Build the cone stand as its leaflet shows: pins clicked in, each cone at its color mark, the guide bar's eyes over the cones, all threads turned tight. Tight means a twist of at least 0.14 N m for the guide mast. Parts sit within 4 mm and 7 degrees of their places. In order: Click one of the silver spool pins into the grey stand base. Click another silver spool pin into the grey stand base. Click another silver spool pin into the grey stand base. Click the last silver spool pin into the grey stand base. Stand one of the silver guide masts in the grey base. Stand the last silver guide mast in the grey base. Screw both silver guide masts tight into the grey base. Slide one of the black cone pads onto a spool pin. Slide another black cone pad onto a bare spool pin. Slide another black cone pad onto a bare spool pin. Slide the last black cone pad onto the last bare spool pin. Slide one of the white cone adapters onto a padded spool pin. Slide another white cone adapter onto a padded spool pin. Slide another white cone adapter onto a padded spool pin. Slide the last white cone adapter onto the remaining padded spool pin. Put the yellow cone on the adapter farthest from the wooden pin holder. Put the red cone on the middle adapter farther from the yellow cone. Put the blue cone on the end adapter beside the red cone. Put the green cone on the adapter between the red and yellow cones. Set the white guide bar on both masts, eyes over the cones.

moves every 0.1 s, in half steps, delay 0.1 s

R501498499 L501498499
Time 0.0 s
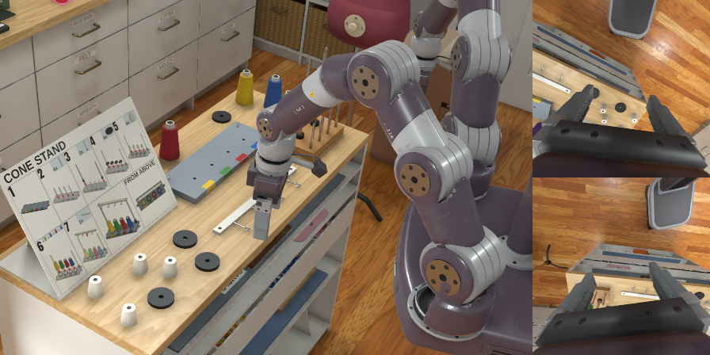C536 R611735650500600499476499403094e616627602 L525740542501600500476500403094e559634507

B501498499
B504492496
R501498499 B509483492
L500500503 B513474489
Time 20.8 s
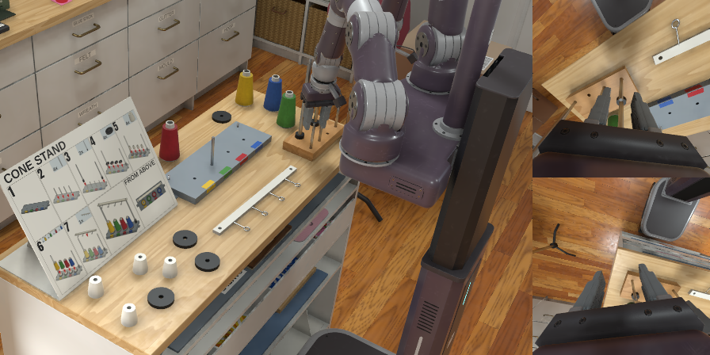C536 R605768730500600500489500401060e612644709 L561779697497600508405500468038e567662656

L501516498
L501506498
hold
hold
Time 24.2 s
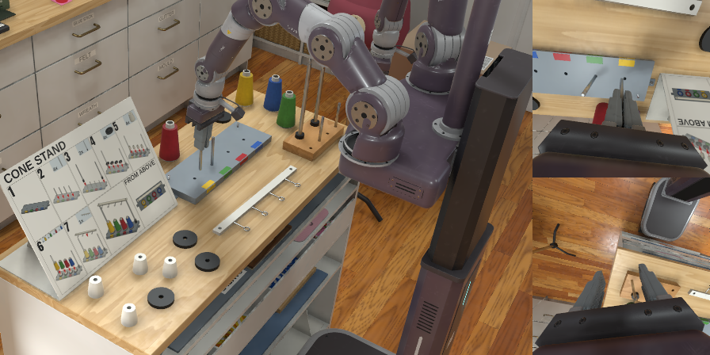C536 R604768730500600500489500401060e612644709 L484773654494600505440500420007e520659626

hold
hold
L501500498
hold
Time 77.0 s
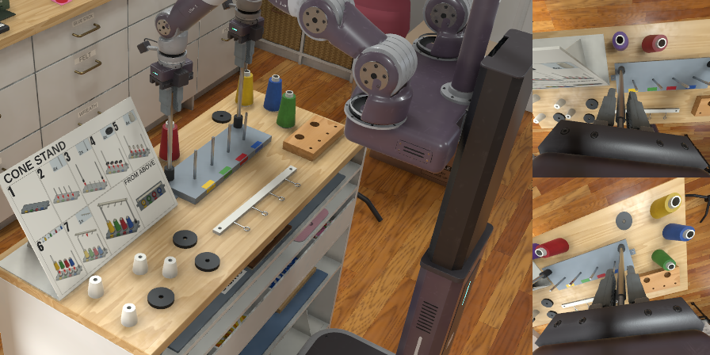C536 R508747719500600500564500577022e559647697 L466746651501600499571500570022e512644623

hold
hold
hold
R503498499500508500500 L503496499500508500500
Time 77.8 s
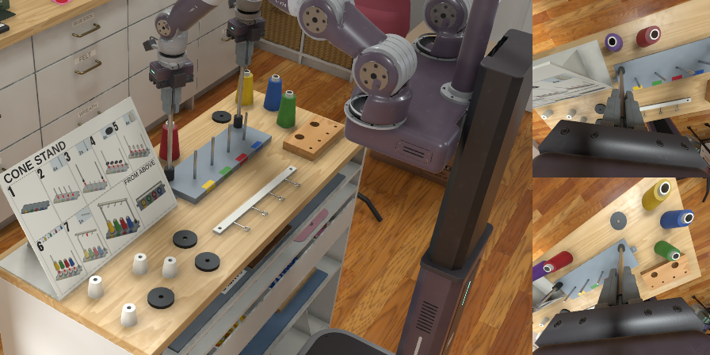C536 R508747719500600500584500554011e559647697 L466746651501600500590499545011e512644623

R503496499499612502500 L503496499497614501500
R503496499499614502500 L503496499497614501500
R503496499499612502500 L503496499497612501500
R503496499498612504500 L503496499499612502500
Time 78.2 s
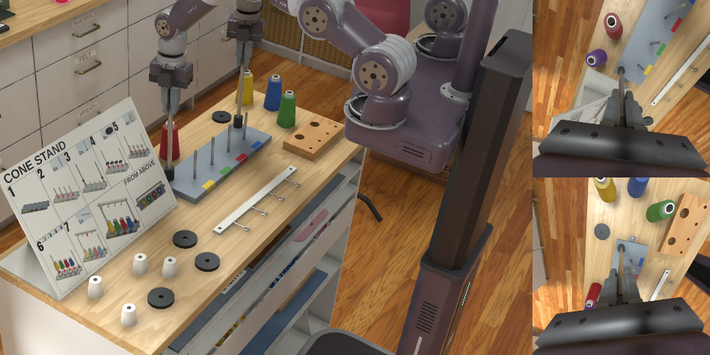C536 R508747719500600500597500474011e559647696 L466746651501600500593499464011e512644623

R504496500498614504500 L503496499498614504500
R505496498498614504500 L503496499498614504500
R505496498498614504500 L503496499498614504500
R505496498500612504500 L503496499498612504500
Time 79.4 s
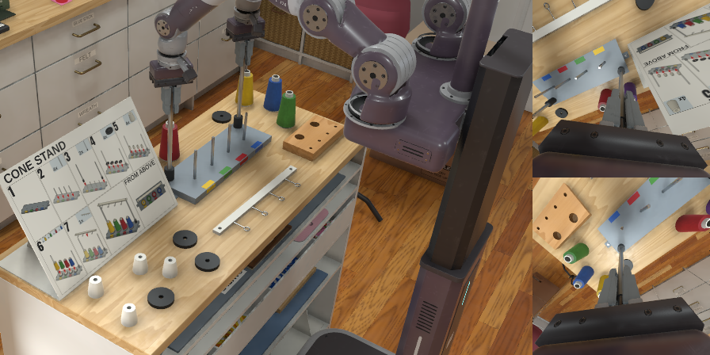C536 R508747720501600500409500459011e559647697 L466746651501600500405501470011e512644623

R504496495501614503500 L503496499501614503500
R504496495502614501500 L503496499502614501500
R504496495502612501500 L503496499500612500500
R504496497502612501500 L503496499500612500500
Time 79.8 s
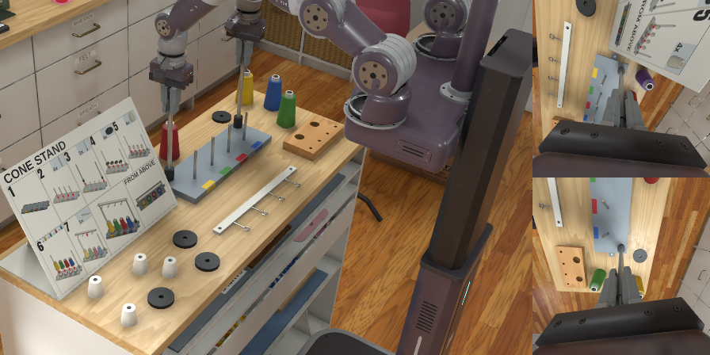C536 R508747720500600500408500540011e559647697 L466746651501600500413501549011e512644623

R504496497502612501500 L503496499500612500500
R502496496502614501500 L503496499500614500500
R502496496500614500500 L503496499500614500500
R502496496500606500500 L503496499500606500500
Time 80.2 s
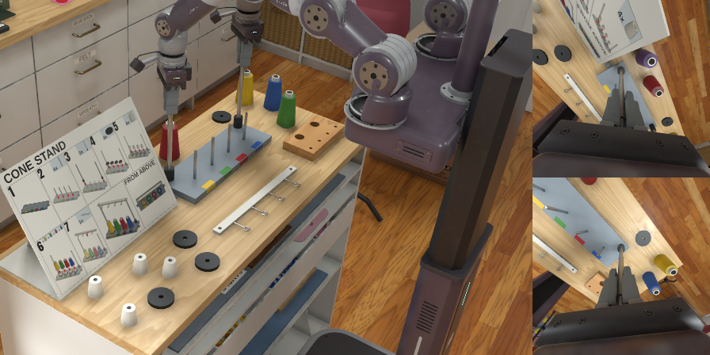C536 R508747720500600500467500594011e559647697 L466746651501600500477500597011e512644623

R502496496500566500500 L503496499500568500500
R504496497500524500500
hold
hold
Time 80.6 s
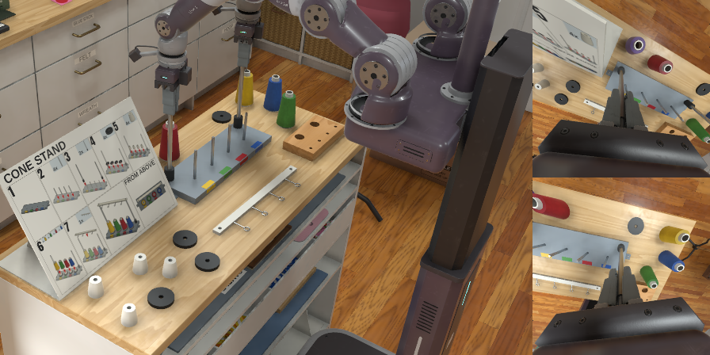C536 R508747720500600500516500599011e559647697 L466746651501600500527500596011e512644623

R504496497500500500511 L503496499500500500511
hold
hold
R503498499
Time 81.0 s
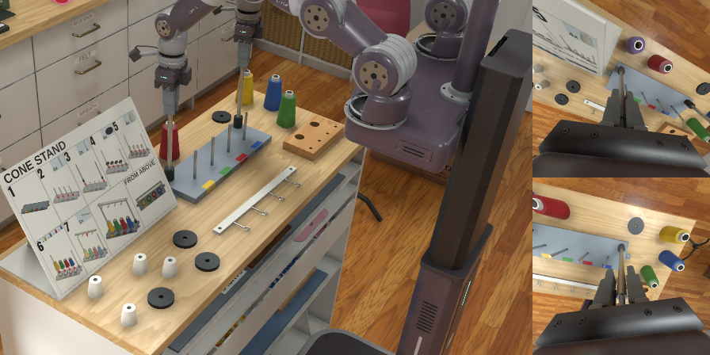C536 R508747719500600500517500599022e559647697 L466746651501600500527500596011e512644623

hold
hold
R503498499500492500500 L504498497500492500500
R503498499502454501500 L504498497500454500500
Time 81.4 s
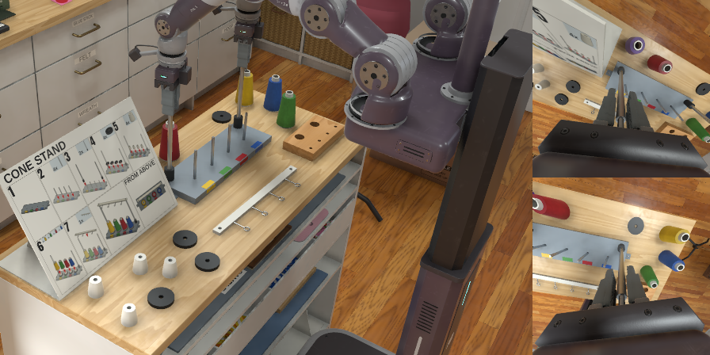C536 R508747719500600500516500599022e559647697 L466746651501600500527500596022e512644623

R503500499502414501500 L503500499500412500500
R503500499500392500500 L503500499500392500500
R503498499501388498500 L503498499500388500500
R503498499501388498500 L503498499502388501500
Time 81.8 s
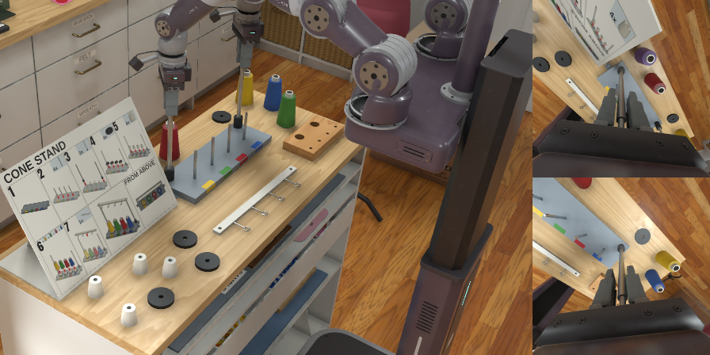C536 R508747719500600500456500590022e559647697 L466746651501600500466500594022e512645623

R503498499500386500500 L503498499502386501500
R503498499500386500500 L504498497500386500500
R503498499502388501500 L503498499500388500500
R503498499502388501500 L503498499500388500500
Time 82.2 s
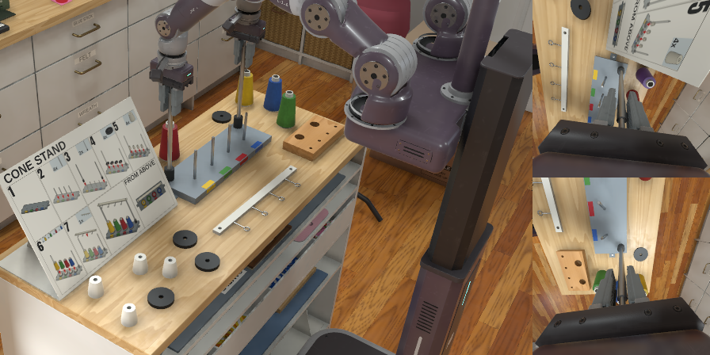C536 R508747719500600501404500528022e559647697 L466746651500600500408500538022e512644623

R503498499501388498500 L503498499502388501500
R503496499501386498500 L503498499502386501500
R501498498500386500500 L503498499500386500500
R503498499500388500500 L503496499500388500500
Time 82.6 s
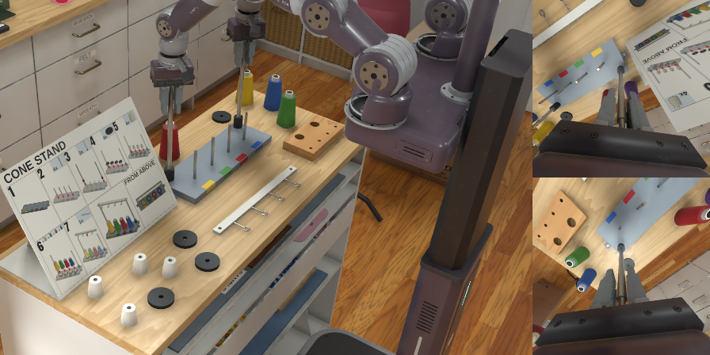C536 R508747719499600501414500449022e559647696 L466746651500600500409500458022e513644623

R503498499500386500500 L503498499502388501500
R503498499503388499500 L503498499502388501500
R503498499503388499500 L503498499501386498500
R503498499500388500500 L503498499501388498500
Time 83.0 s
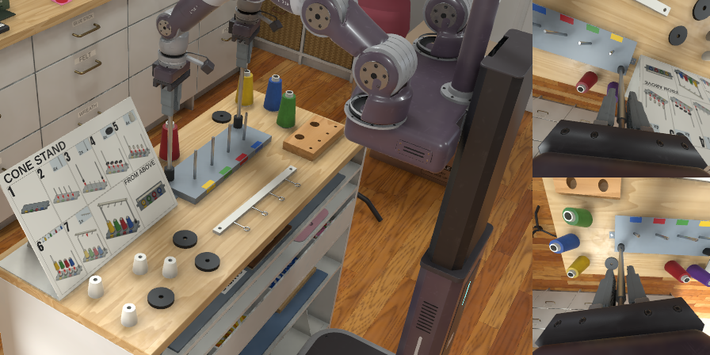C536 R508747719499600501479500402022e559646697 L466746651500600500468500405022e513644623

R503498499500386500500 L503498499502388501500
R503498499502386501500 L503498499502386501500
R503498499503388499500 L503498499502386501500
R503498499503388499500 L504498497500388500500
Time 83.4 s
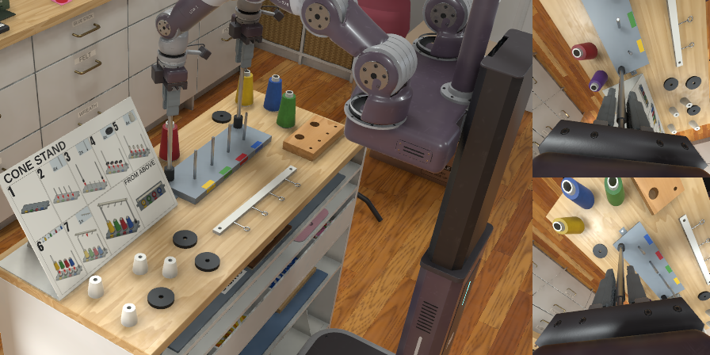C536 R508747719499600500557501418022e559646697 L466746651500600500548500412022e513645623

R503498499501386498500 L503496499500388500500
R503498499500388500500 L503496499502388501500
R503498499500388500500 L503498499502388501500
R504498497502388501500 L503498499500386500500
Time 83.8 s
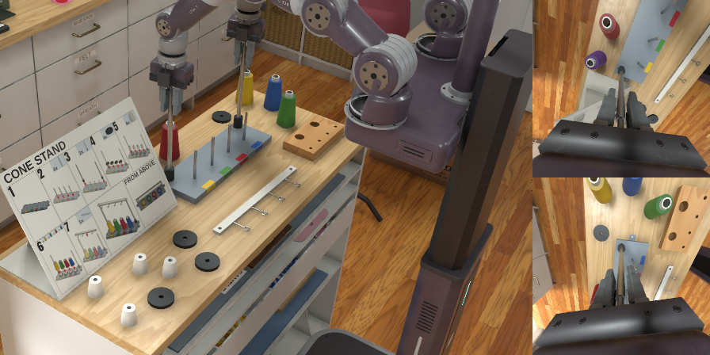C536 R508747719500600500599500486022e559647697 L466746651500600500597500475022e513645623

R504498497502386501500 L503498499500386500500
R503498499501388498500 L503498499502388501500
R502498501501394498478 L503498499502394501478
R503498499500434500500 L503498499500434500500
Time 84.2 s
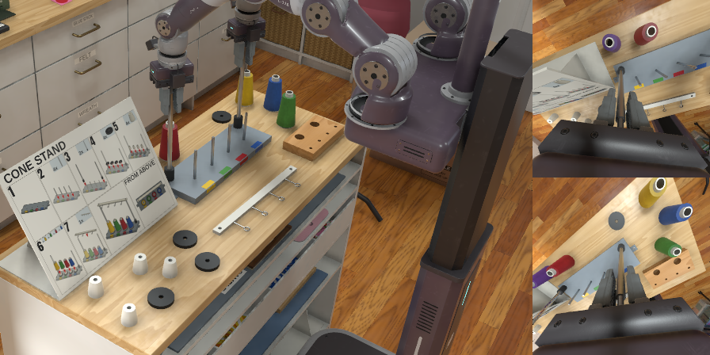C536 R508747719500600500577500563022e559647697 L466746651500600500584500555022e513645623

L503498499
hold
R503496499500508500500 L503498499500508500500
R503496499499546502500 L503498499499546502500
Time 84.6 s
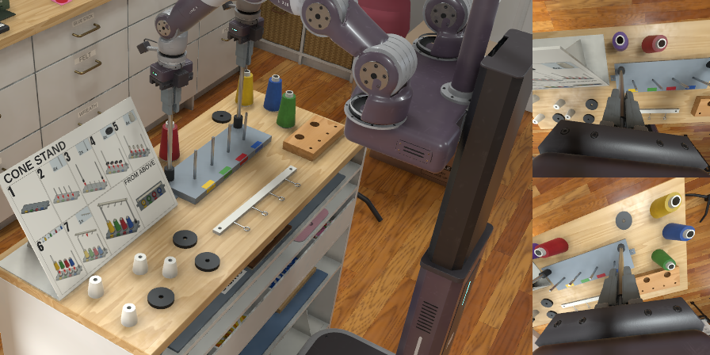C536 R508747719500600500564500577011e559647697 L466746651501600500572499570011e513645623

R503496499499588502500 L503498499497588501500
R503496499499608502500 L503498499497608501500
R503496499499612502500 L503498499497612501500
R503496499499614502500 L503498499497614501500
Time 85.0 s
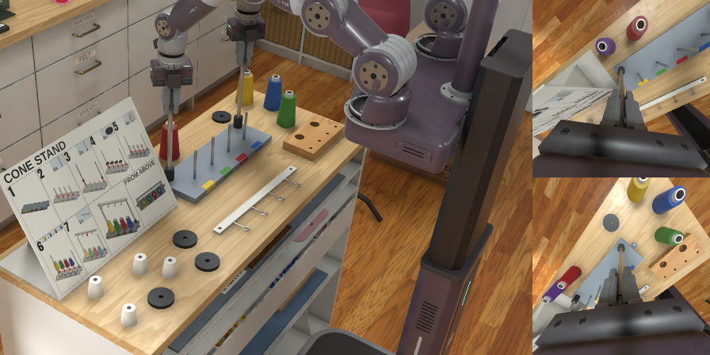C536 R508747719500600500597500525011e559647697 L466746651501600500599499515011e513645622

R503496499499612502500 L503498499497612501500
R503496499499612502500 L503498499497612501500
R503496499499612502500 L503498499499614502500
R504496500499614502500 L503498499499614502500
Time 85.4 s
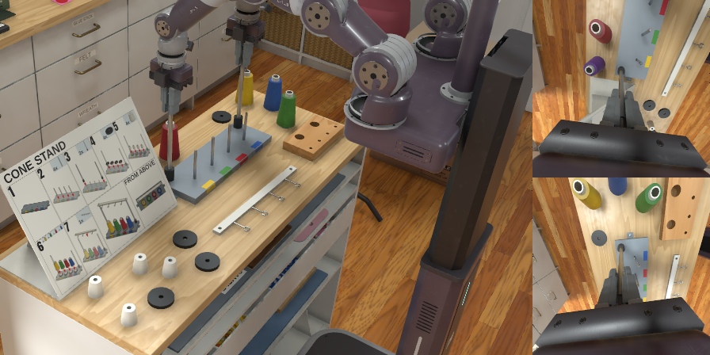C536 R508747719500600500584500446011e559647697 L466746651501600500578500438011e513645622

R504496500501612503500 L503498499498612504500
R505496498501614503500 L503498499498612504500
R505496498501614503500 L503498499498612504500
R505496498501612503500 L503498499498612504500
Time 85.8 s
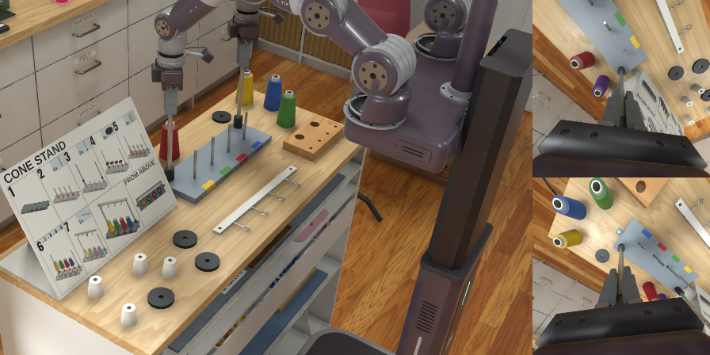C536 R508747720500600500518500402011e559647697 L466746651501600500508500400011e513645622

R505496498501612503500 L503498499499614502500
R505496498501612503500 L503496499499614502500
R506496496501612503500 L503496499501612503500
R506496496501612503500 L503496499501612503500
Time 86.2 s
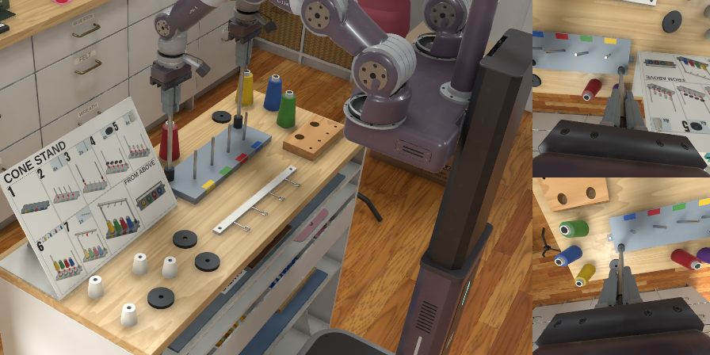C536 R508747720500600500441500420011e559647697 L466746651501600500432501427011e513645622

R506496496501614503500 L503496499501614503500
R504496495501614503500 L503496499501612503500
R504496495501614503500 L503496499501612503500
R504496495501614503500 L503496499501614503500
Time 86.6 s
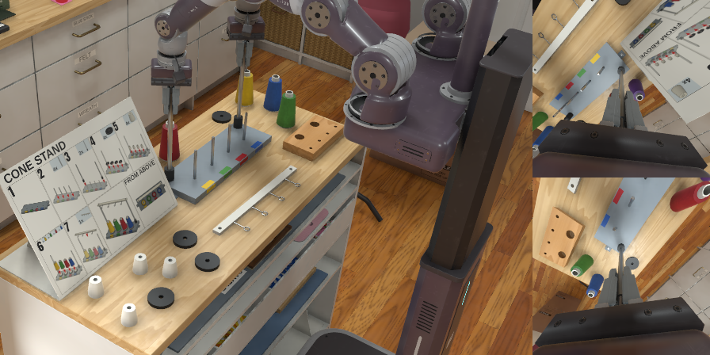C536 R508747720500600500401500489011e559647697 L466746651501600500400501500011e513645622

R504496495501612503500 L503496499501614503500
R504496495502612501500 L503496499500612500500
R503496495502612501500 L503496499500612500500
R502496496502612501500 L503496499500612500500
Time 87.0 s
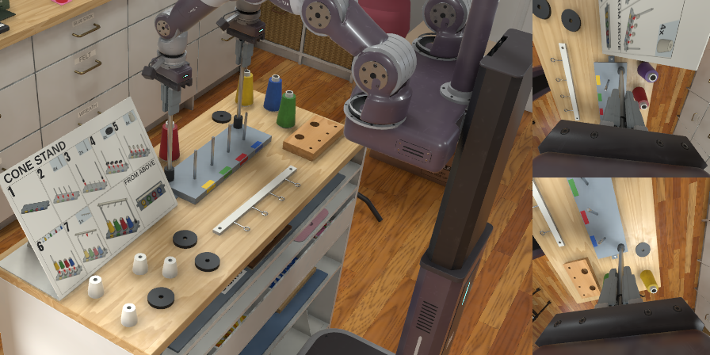C536 R508747720500600500425500566011e559647697 L466746651501600500432501574011e513645622

R502496496502612501500 L503496499500612500500
R502496496502614501500 L503496499500614500500
R502496496500606500500 L503496499500606500500
R502496496500566500500 L503496499500566500500
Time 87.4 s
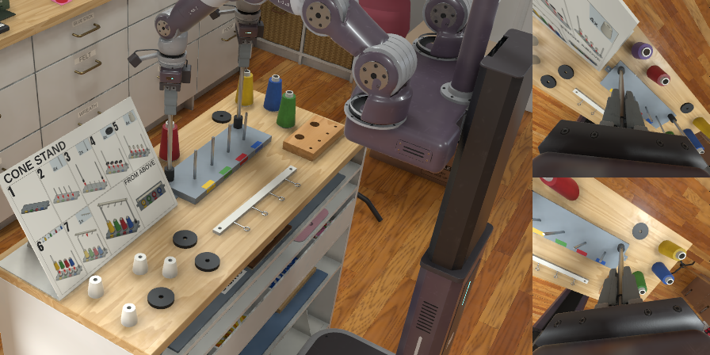C536 R508747720500600500497500600011e559647697 L466746651501600500508500600011e513645622

R502496496502524501500
L503496499500504500500
hold
hold
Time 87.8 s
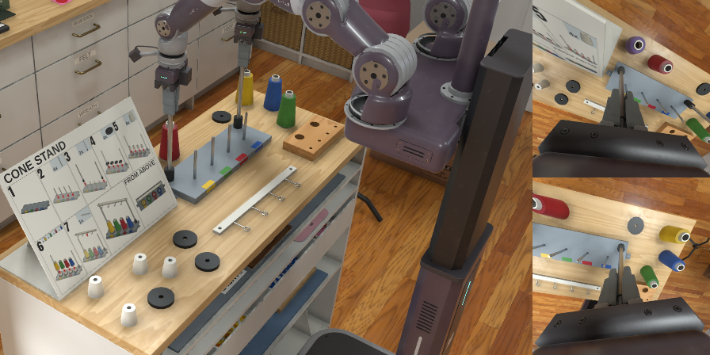C536 R508747719500600500517500599011e559647697 L466746651501600500527500596011e513645622

R501496498500500500511 L503496499500500500511
hold
hold
hold
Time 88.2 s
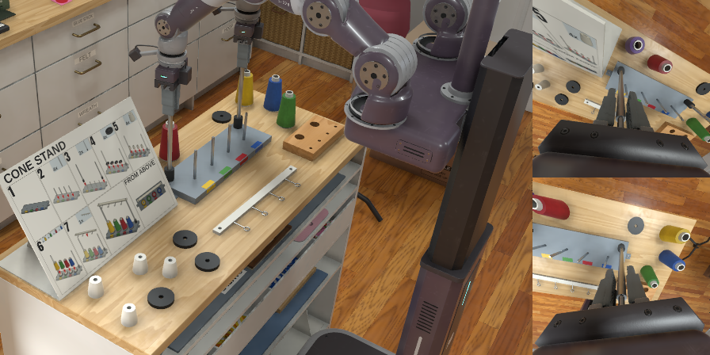C536 R508747719500600500517500599022e559647697 L466746651501600500527500596022e513645622

R503498499502492501500 L503500499500492500500
R503498499502454501500 L503500499500454500500
R503498499500412500500 L503500499500412500500
R503500499500392500500 L504498497500392500500
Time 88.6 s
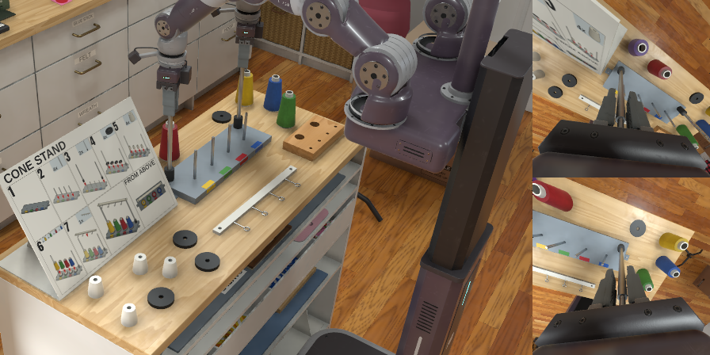C536 R508747719500600501495499600022e559647696 L466746651501600500505500600022e513645622

R503500499500388500500 L504498497502388501500
R503498499500388500500 L503498499501388503500
R503496499502388501500 L503498499500388500500
R503498499502388501500 L502496501500388500500
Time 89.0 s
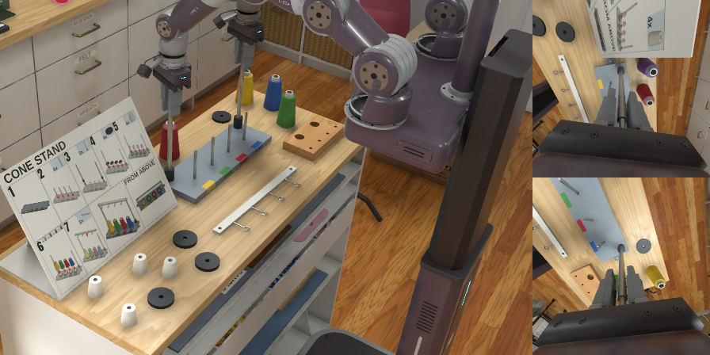C536 R508747719500600500424500565022e559647697 L466746651500600500431500572022e513645622

R503498499501386498500 L503496499500386500500
R503498499501388498500 L503498499502388501500
R503498499500388500500 L503498499502388501500
R503498499500388500500 L501498498500388500500
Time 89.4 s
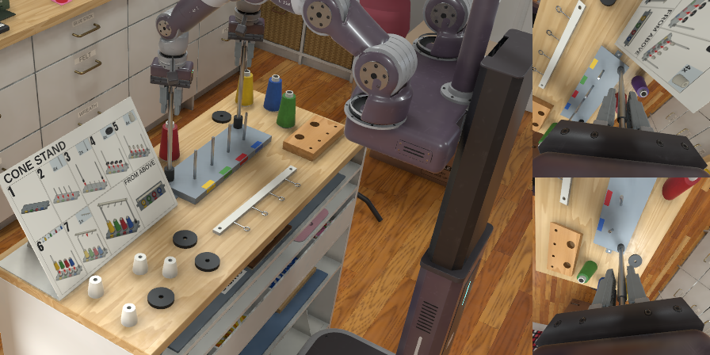C536 R508747719500600501401500487022e559647697 L466746651500600500400500498022e513645622

R503498499502388501500 L503498499500388500500
R503498499503388499500 L503498499502388501500
R503498499501388498500 L503498499502388501500
R503498499501386498500 L503498499502386501500
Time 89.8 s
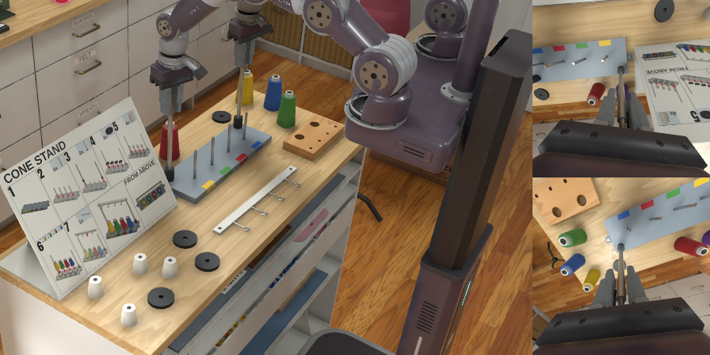C536 R508747719499600501442500419022e559646697 L466746651499600500433500426022e513645623

R503498499500388500500 L503498499502388501500
R503498499502388501500 L503498499503388499500
R503498499502386501500 L503498499503386499500
R503498499501386498500 L504498497500386500500
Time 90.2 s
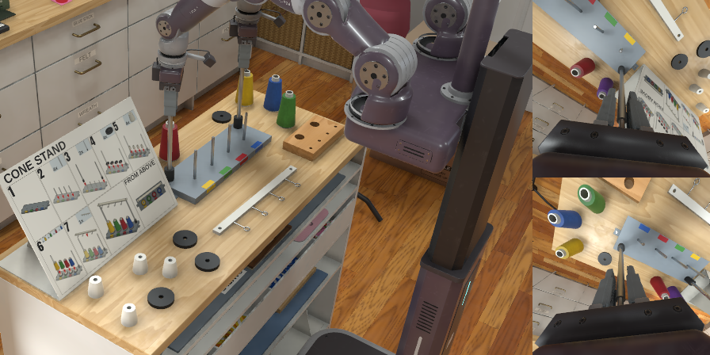C536 R508747719499600500519501402022e559646697 L466746651500600500509500400022e513645622

R503498499501386498500 L504498497500386500500
R503498499502388501500 L503498499502386501500
R503498499502388501500 L503498499502386501500
R503498499500386500500 L503496499500386500500
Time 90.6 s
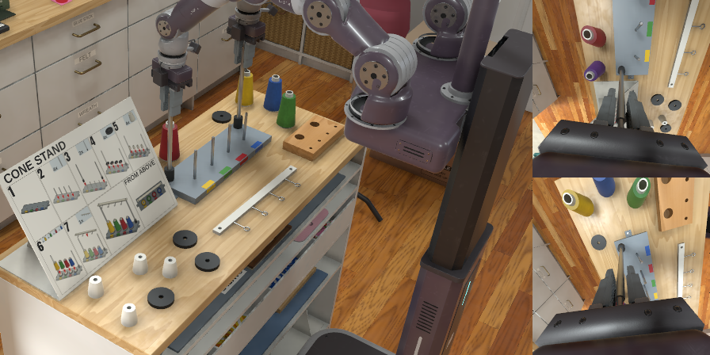C536 R508747719499600500585501448022e559647697 L466746651500600500580500439022e513645623

R503498499501388498500 L503498499500388500500
R503498499502386501500 L503498499502388501500
R503498499502386501500 L503498499502388501500
R503496499500388500500 L501496498502388501500
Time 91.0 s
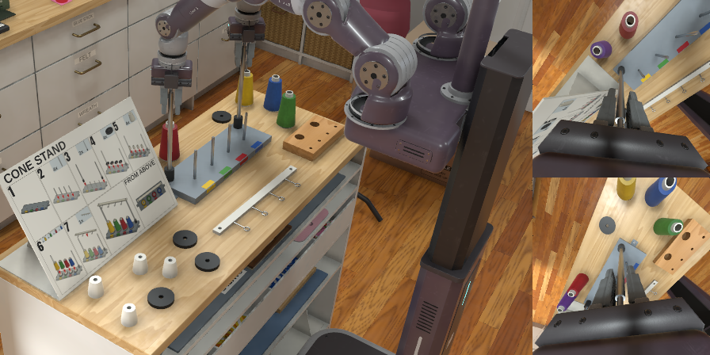C536 R508747719499600500596501527022e559647697 L466746651500600500599500517022e513646623

R503496499501394498478 L503498499500394500478
R503498499502432501500 L503498499500432500500
R503498499500474500500
L502498501499496502500
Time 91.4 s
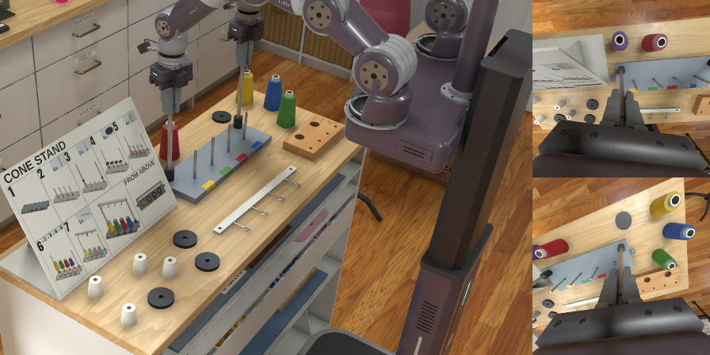C536 R508747719500600500564500577011e559647697 L466746651501600500572499570011e513646622

R503498499500508500500 L502498501499508502500
R503498499500546500500 L503498499500546500500
R503498499499588502500 L503498499499588502500
R503498499499608502500 L503498499499608502500
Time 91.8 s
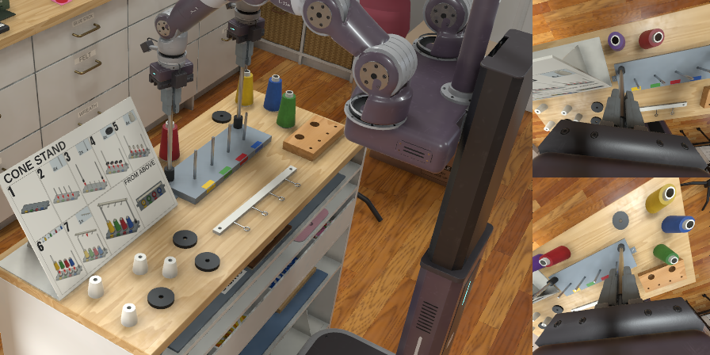C536 R508747719500600500579500561011e559647697 L466746651501600500585499553012e513646622

R503498499499612502500 L502498501499612502500
R503498499499614502500 L503498499499614502500
R503498499499614502500 L503498499499614502500
R503498499499612502500 L503498499499612502500
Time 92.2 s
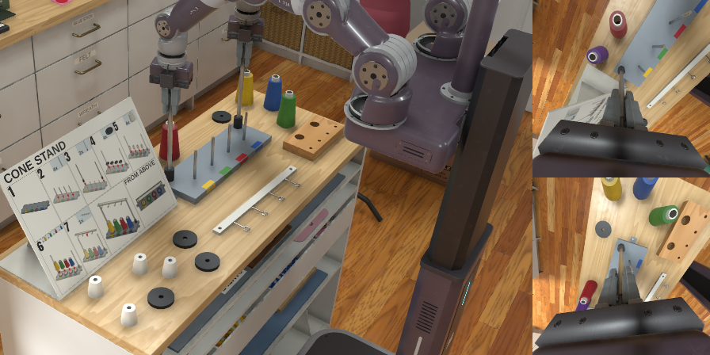C536 R508747719500600500599500485011e559647697 L466746651500600500597500474012e513646622

R503498499499614502500 L503498499499612502500
R504498500499612502500 L503498499499612502500
R505498498501612503500 L504498500499614502500
R505498498501614503500 L504498500499614502500
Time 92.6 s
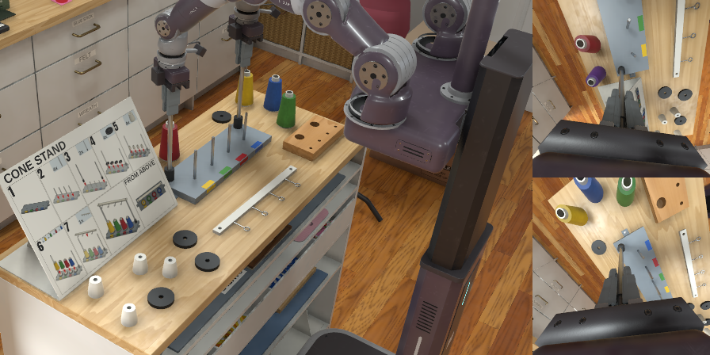C536 R508747719500600500557500418011e559647697 L466746651500600500547500412012e513646622

R505498498501614503500 L504498500499614502500
R505498498501614503500 L503498499499614502500
R505498498501614503500 L503498499499614502500
R505498498501614503500 L503498499499614502500
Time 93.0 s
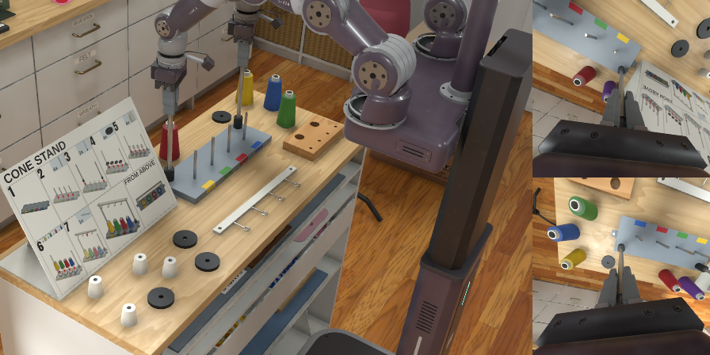C536 R508747720500600500478500403011e559647697 L466746651501600500467500406012e513645622

R505498498501614503500 L503498499499614502500
R506498496501612503500 L503498499499612502500
R504498495501614503500 L504498497499614502500
R504498495501612503500 L504496497499612502500
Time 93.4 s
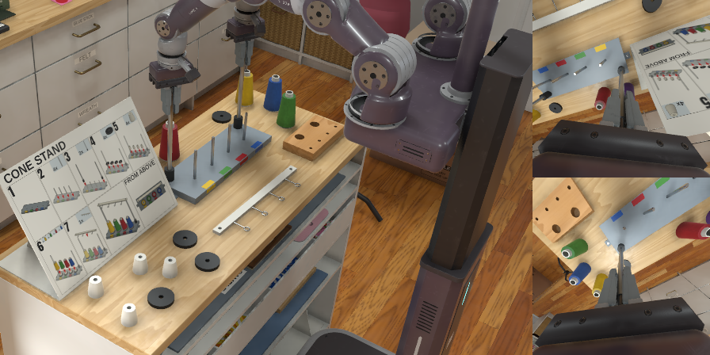C536 R508747720500600500413500451011e559647697 L466746651501600500408501460012e513646622

R504498495501612503500 L503496499499612502500
R504498495501612503500 L503496499499612502500
R504498495502612501500 L503496499499612502500
R504498495502614501500 L503496499499612502500
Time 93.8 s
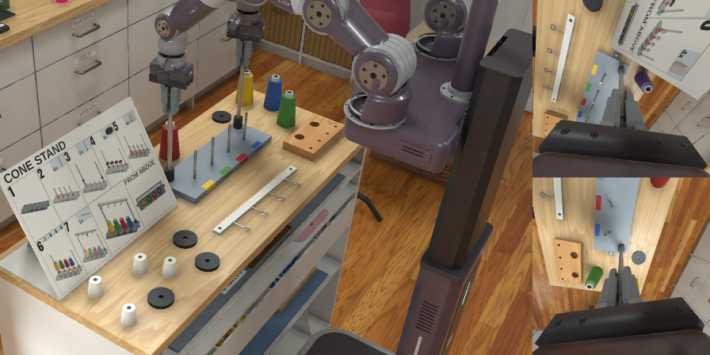C536 R508747720500600500404500530011e559647697 L466746651501600500408501540012e513646622

R504498495502614501500 L503496499499614502500
R502498496502614501500 L503496499499614502500
R502498496502612501500 L503496499499612502500
R502498496502612501500 L501496498499612502500
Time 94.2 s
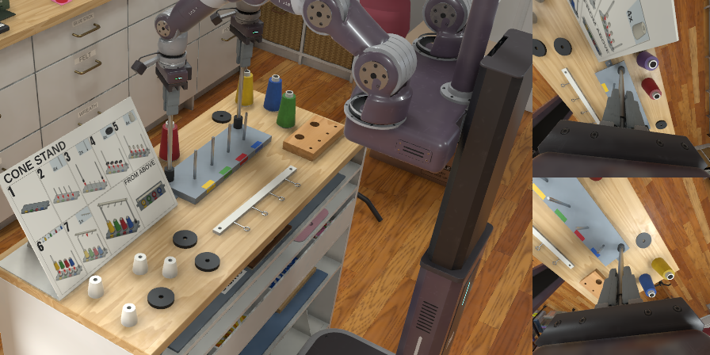C536 R508747720500600500457500590011e559647697 L466746651501600500467500594012e513646622

R502498496502606501500 L501496498499606502500
R502498496502568501500 L503496499499568502500
L503496499499526502500
R503498499502504501500
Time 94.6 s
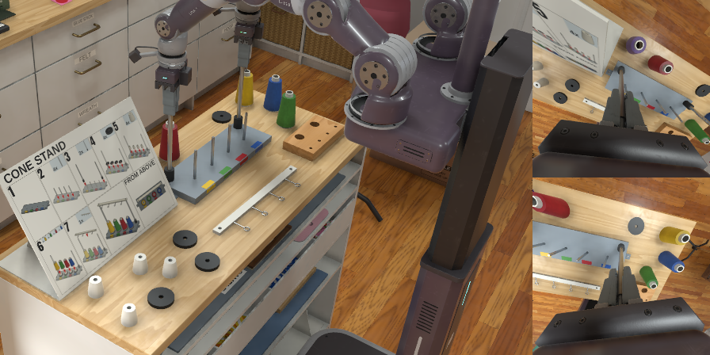C536 R508747719500600500516500599011e559647697 L466746651501600500526500596012e513646622

hold
R501498498502500501511 L503496499499500502511
hold
hold
